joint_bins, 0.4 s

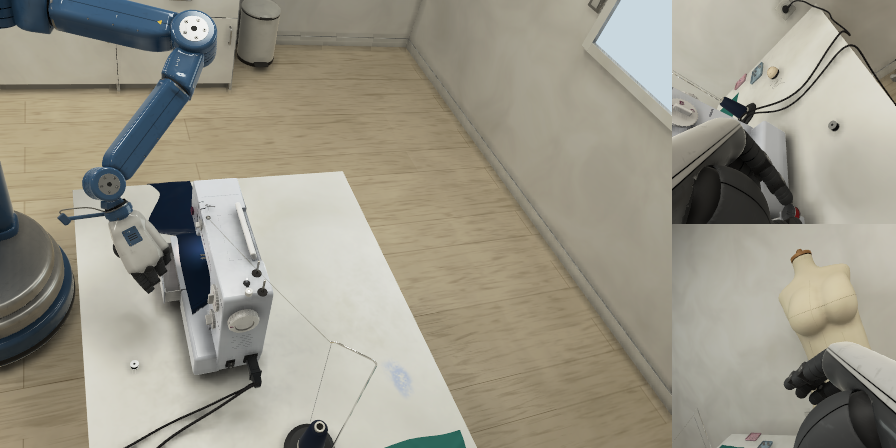R joints 46 13 -19 111 50 -63 52, 777 48 570, 13 89 -43, 93 5 37, 136, tips 21 -16 175, 30 148 177, 6 149 178, -18 150 173, -40 147 146. L joints 93 76 -122 118 -150 64 -99, 631 526 115, -4 22 -98, -95 -32 -3, 5, tips 20 -49 176, 22 -87 177, 10 -63 94, -14 -59 85, -31 -57 76. Torso joints 421. Camera 1547 444 1340, -60 38 -71, 32 92 22

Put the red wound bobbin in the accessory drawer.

128 128 128 128 128 128 128 255 128 128 128 128 128 128 128 128 128 128 128 128 128 128 128 136 153 123 131 131 94 74 2 128 128 128 128 128 128 128 128 128 128 128 128 128 128 128 128
